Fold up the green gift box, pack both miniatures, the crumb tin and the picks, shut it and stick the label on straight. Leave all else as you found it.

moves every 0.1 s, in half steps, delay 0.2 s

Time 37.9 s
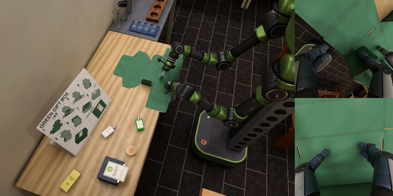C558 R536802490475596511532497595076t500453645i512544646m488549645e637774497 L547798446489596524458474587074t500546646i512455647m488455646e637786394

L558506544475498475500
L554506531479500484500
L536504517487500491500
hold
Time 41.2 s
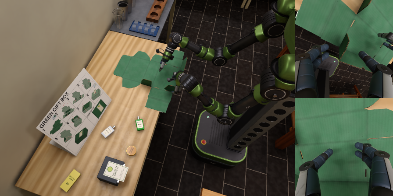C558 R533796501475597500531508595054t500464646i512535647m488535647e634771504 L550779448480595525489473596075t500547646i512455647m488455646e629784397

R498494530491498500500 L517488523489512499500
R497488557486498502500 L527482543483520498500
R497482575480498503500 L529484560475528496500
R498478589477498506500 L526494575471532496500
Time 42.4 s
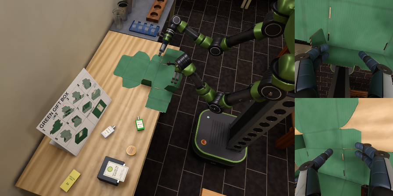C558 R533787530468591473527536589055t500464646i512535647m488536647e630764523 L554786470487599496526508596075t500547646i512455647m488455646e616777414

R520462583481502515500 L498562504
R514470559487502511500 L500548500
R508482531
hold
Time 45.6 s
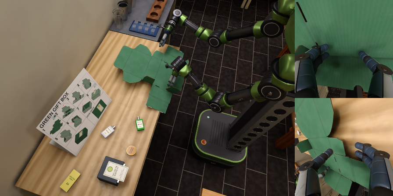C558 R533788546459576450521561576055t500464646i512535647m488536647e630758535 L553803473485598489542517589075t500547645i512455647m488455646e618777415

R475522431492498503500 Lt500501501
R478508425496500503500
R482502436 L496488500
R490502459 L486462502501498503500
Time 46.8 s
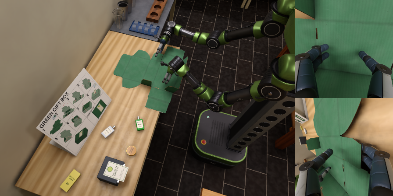C558 R526796530459570441518570569055t500464646i512536647m488536647e626757531 L541798478475597500530508595075t500547646i512455647m488455646e615776415

Ri500498500 L501534498502500501500t500500499
hold
hold
Ri500497500 Lt500502501
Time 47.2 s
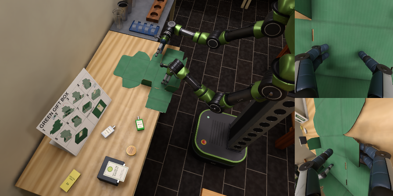C558 R526796530459570441518570569055t500464646i512537646m488536647e626757531 L540802478473596503529505596074t500545645i512455647m488455646e617777414

hold
Ri500497500
R499498497 Lt500503502m500500501
Ri500497500
R497496496505498498500t500505500i500499500m500495500
R497492494513494496500 L501524494496500500500t500504502
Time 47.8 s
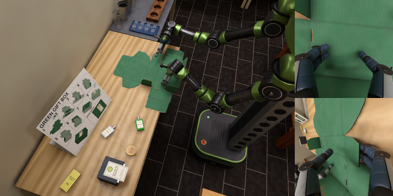C558 R526796530459570441518570569055t500464646i512536647m488536647e625756531 L540802479473596504529504596073t500545645i512455647m488454646e617777414

R494486490522490496500t500505500i500499500m500495500
R493484487528488494500t500505500i500500499m500501500 Lt500505501
R492482485531490493500t500505500i500500499m500501500 Lm500499501
R490486484529494492500t500505500i500500499
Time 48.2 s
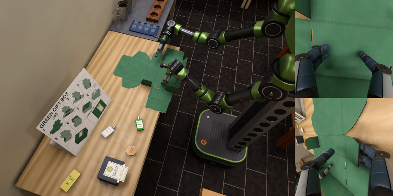C558 R526796529461573444518565574049t500468646i512536647m488533647e625756530 L540802478473596505529503596073t500545646i512455647m488455646e617777413

R490490484530498491500t500505500i500500501
R490492481530502491500t500505500i500500501 Lm500498501
R490494481532506490500t500505500
R490496481532506490500t500505500 Lt500505500m500497501
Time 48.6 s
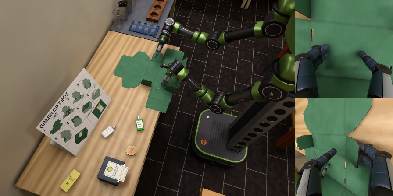C558 R525794527467583455517552584045t500474646i512538646m488534647e623756527 L540802478473596505529503596074t500546646i512455647m488456647e617777413

R489496483532508490500t500505500
R489496483530506491500t500505500
R490498484530506491500t500505500
R493500487531506489500t500505500 Lm500496501
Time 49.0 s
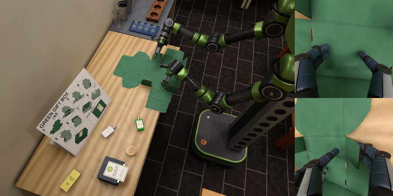C558 R524793525471591472522535591040t500480646i512538647m488535647e622758522 L540802478473596505529504596074t500546646i512455647m488456647e617777413

R495502488531506489500t500505500
R494502490531506489500t500505500
R494502490531506489500t500505500 Lm500495501
R494502490532506487500t500505500
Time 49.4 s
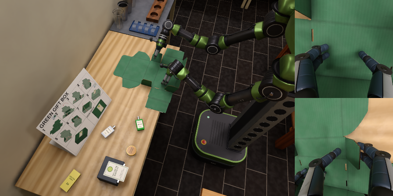C558 R523793523475596489526518595034t500485646i512538647m488535647e621758518 L540802478473596504529504596074t500546645i512455647m488456647e617777413

R496502491526506489500t500505500
Rt500501500
R499500497t500505497i500494499m500494499 Lt500506500m500494500
Rt500512493i500487498m500487498
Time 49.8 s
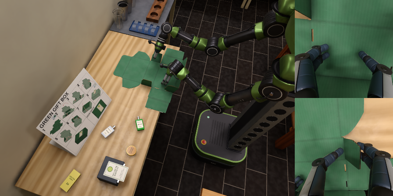C558 R522794522481598506530500595028t500491646i512538647m488535647e619757513 L540802478473596504529504596074t500546645i512455647m488456647e617777413

Rt500519488i500481496m500481495
Rt500517489i500483496m500483495 Lm500493500
Rt500513493i500486496m500485496
Rt500508498i500490498m500488498 Lm500493501
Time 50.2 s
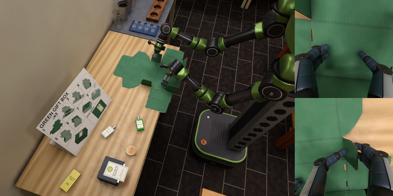C558 R522794522483598509531497595007t500502640i512528645m488526645e618757512 L540802478473596504529504596074t500546645i512455647m488456646e617777413

Rm500488497 Lt500506501
Rt500508497i500489497m500487496
Rt500510495i500487496m500485495 Lm500493501
hold
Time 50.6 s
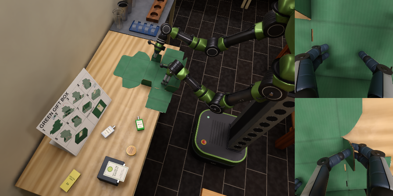C558 R522793522483598509531497595000t500509638i512523645m488522645e618757512 L540802478473596504529504596074t500546645i512455647m488455646e617777413

Ri500486496m500484495
Lt500507500m500493500
Lm500492500
hold
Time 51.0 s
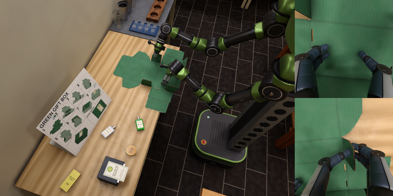C558 R522793522483598509531497595000t500510638i512523645m488522645e618757512 L540802478473596505529504596074t500546645i512455647m488455647e617777413

hold
R511492488501500507500
R521484477500500513500 Lt500507501
R531474467500500518500 Lm500494501
R537474463498500517500
R544478467499500511500
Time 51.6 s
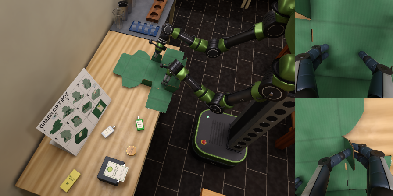C558 R523792520479597510531497595000t500509639i512523645m488522646e620759512 L540802478473596505530503595075t500546645i512455647m488453646e617777413

R551484472499500506500t500511493 Lm500495501
R555492477502500510500
R557498478505502516500
R558506476509506525500t500513491m500481493 Lm500496500
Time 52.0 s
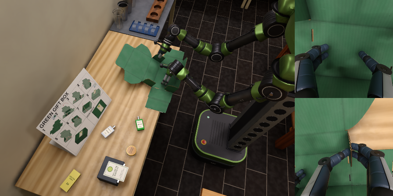C558 R529788516472595510531499595000t500508640i512523645m488523646e628766509 L540802478473596505530504595075t500546646i512455647m488453647e617777413

R556512475513510532500
R553518471515516532500 Lt500508500
R547522470513522532500
R533522472508530524500 Lm500497500
